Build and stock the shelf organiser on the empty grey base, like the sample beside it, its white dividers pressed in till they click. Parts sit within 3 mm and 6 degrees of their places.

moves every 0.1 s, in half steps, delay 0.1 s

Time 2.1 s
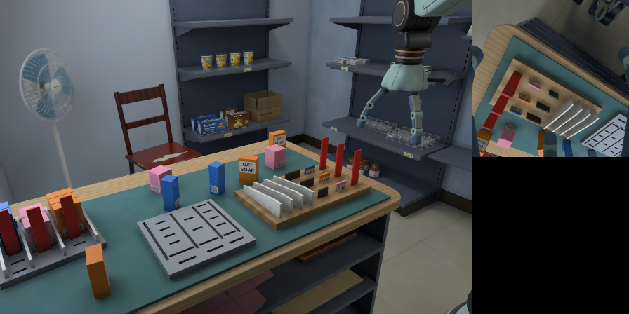C523 R594565445500600499418500443142t500418647i571541647m429541647e600477363

hold
B504503500
B513510500
B525518500
B533524500
B535525500
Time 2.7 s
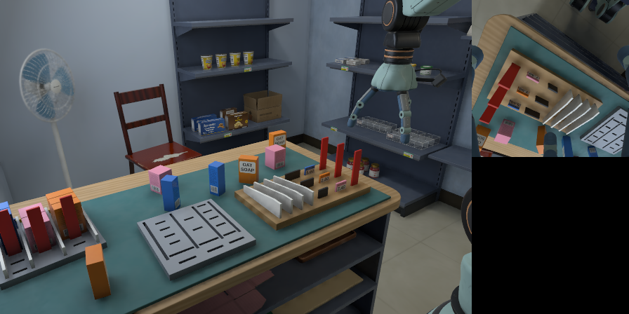C523 R583565449500600499418500443142t500418647i571541647m429541647e589477366

B530522500
B520514500
B508505500
hold
hold
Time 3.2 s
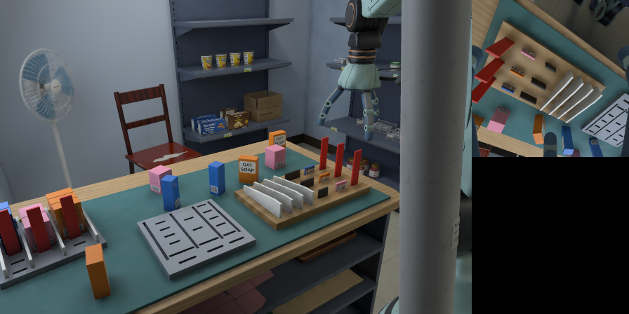C523 R572566453500600499418500443142t500418647i571541647m429541647e577477370

hold
hold
hold
hold
hold
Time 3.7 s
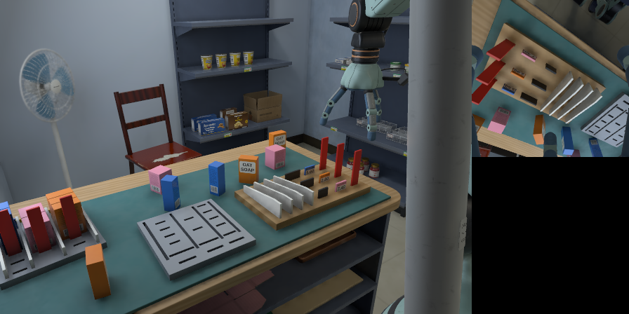C523 R573565453500600499418500443142t500418647i571541647m429541647e578477370

hold
R500492502500504500500t500507500i494497500m506497500
R497488506500510500500t500512500i490494500m510494500
R494496515500524500500t500511500i490494500m510494500
R490512525500538500500t500509499i491495499m509495499
R489530535500552500500t500506500i491495500m509495500
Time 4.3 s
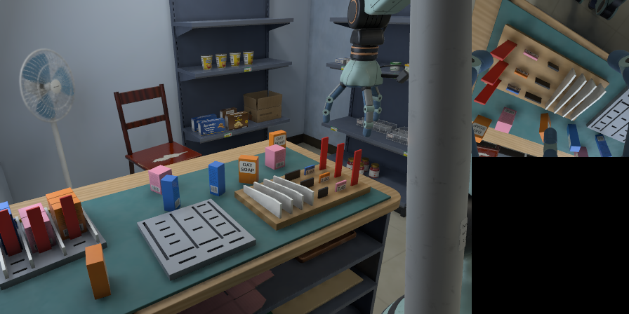C523 R572564455500600499411500454123t500430647i560535647m440535647e578477373

R486544540500562500500t500505500i490495500m510495500
R486552542500566500500t500505500i490494500m510494500
R484556542502568500500t500507500i490494500m510494500
R484556542502568500500t500508500i490494500m510494500
R486558542502568500500t500508500i490494500m510494500
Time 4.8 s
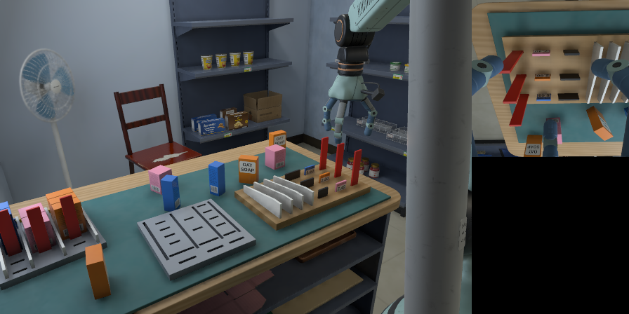C523 R568576465500600499400500506097t500439647i547527647m453527647e576480385

R486558542502566500500t500508500i490494500m510494500
R486558540502566500500t500509500i490494500m510494500
R486562540502566502500t500509500i489494500m511494500
R486564540502564502500t500511500i489494500m511494500
R487562532502554500500t500512500i489494500m511494500
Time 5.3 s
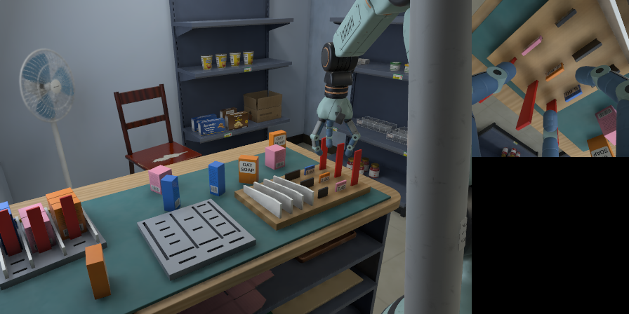C523 R564592476500600500423500564064t500453647i532518647m468518647e574486402

R490556525502538500500t500512500i489493500m511493500
R494542513500522500500t500513500i495497500m505497500
R497526506500510500500t500513500i495497500m505497500
R500512502t500513500
Rt500506497i489493495m511494495
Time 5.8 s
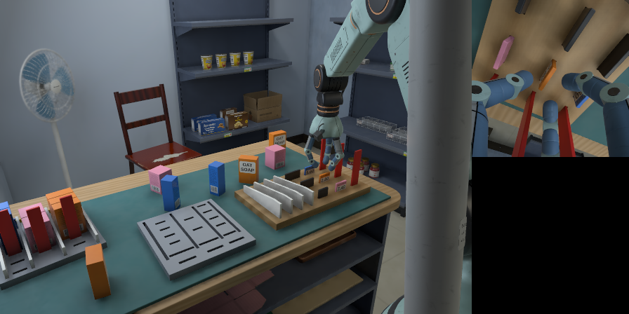C523 R562606482500600500448500585030t500475647i519511647m481511647e572493412

Rt500504500i498499500m502499500
hold
R500502500i504502502m496502502
R500510500t500501500
R500518500
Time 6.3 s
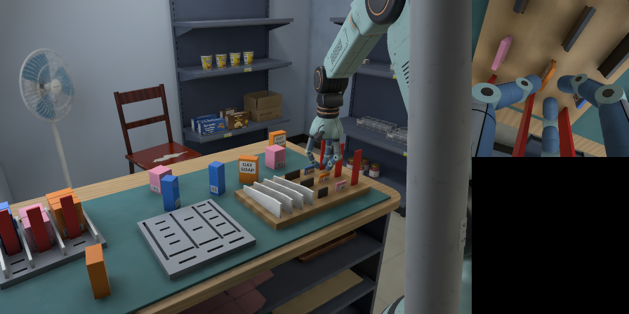C523 R562606482500600500447500585021t500480647i515509647m484509647e572493412

R500530502
R498538502
R498532502
R500522500
R500512500
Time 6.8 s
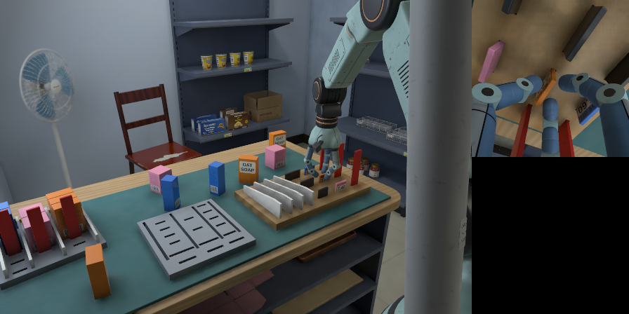C523 R562614482500600500447500585022t500481647i517509647m483509647e571496416

hold
R500500500
hold
Rt500505500i495497500m505497500
hold
Rt500505500i495497500m505497500
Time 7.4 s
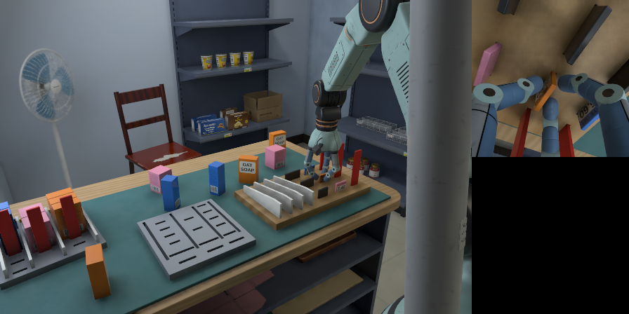C523 R562615482500600500447500585017t500484647i515508647m485508647e571496417

Rt500505500i494497499m505497499
Rt500505500i494497499m505497499
Rt500500499i499500500m505497500
Rt500499499m505497499
Rm506496499
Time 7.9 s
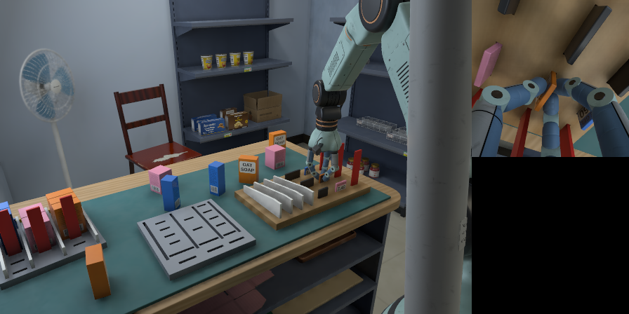C523 R562615482500600500447500585008t500486647i509506647m491506648e571496417

Rt500507498i494496497m505497497
Rt500513495i486491492m510493493
Rt500518491i481488487m516489487
Rt500518490i482488487m517487486
R500498500
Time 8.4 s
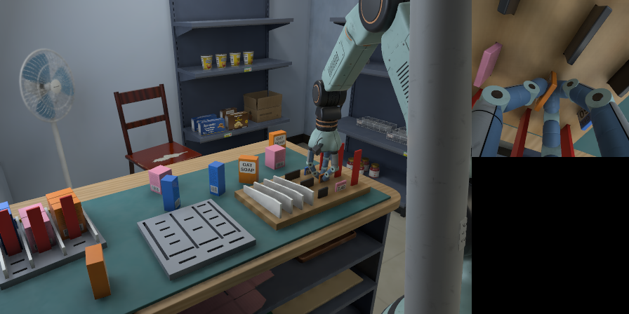C523 R562615482500600500447500585002t500488647i506505646m495505646e571496417

R500490500
R500478500t500517491
R500460500
R496446497
R482444483500500502500i484487488m516486487
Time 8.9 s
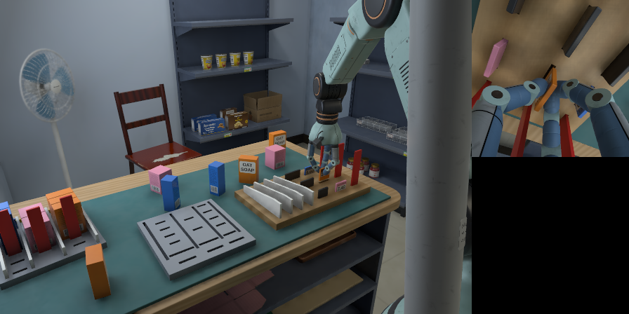C523 R562609482500600500447500585002t500488647i506505646m495505646e571494414

R465450466
R449464452498500502500
R436478442497500504500
R427488434497500504500
R424494430497500504500
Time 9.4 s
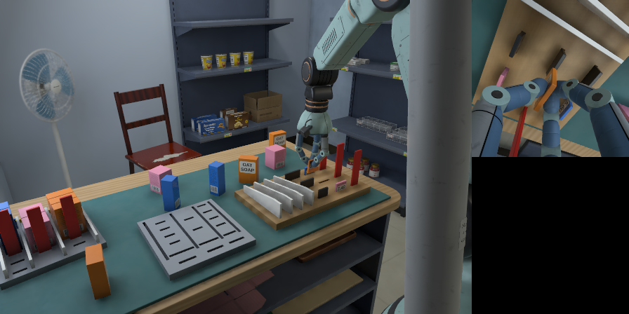C523 R549598470498600499448500585002t500488647i506504646m495504646e570487403

R422498428495500505500i485487488m515486487
R422498430495500505500
R422498430497500506500
R420500427497500506500
R422498426
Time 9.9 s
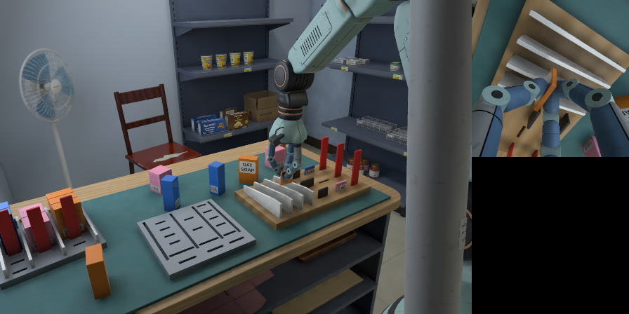C523 R527598451495600497448500585002t500488647i506504646m495504646e567484393

R420498425495500505500m514485487
R420500427495500505500
R422500430497500506500
R422498428497500506500
R420498427495500505500t500518490i486486489m514485488
